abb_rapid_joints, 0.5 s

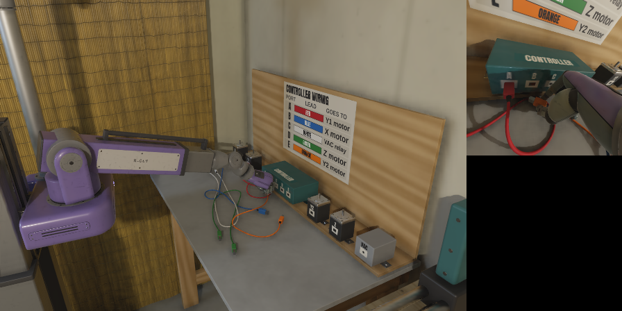R joints -13 72 88 -24 -29 63, 731 142 17, 24 30 -92, 89 -46 8, 0, tips 15 39 122, 16 63 122, 6 34 81, -8 29 71, -16 30 62. Torso joints 709. Base. Camera 222 -1018 716, 28 88 -39, 95 -32 -4
MoveAbsJ [-12.8,72.4,87.6,-23.7,-29.2,62.9], vmax, fine, tool0;
g_MoveTo 0.0;
Set_thumb [15.1,38.8,121.9];
Set_index [15.7,63.2,122.2];
Set_middle [6.4,33.7,80.8];
Set_ring [-8.1,29.2,71.1];
Set_little [-16.3,30.0,61.6];
Set_torso [709.1];
Set_base [0.0,0.0,0.0];

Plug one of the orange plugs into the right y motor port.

MoveAbsJ [-12.7,73.2,84.3,-23.1,-29.9,62.2], vmax, fine, tool0;
Set_thumb [16.1,48.7,118.5];
Set_index [16.9,54.5,120.3];
Set_middle [7.4,32.1,72.9];
Set_ring [-8.0,27.7,65.5];
Set_little [-16.0,30.3,57.8];
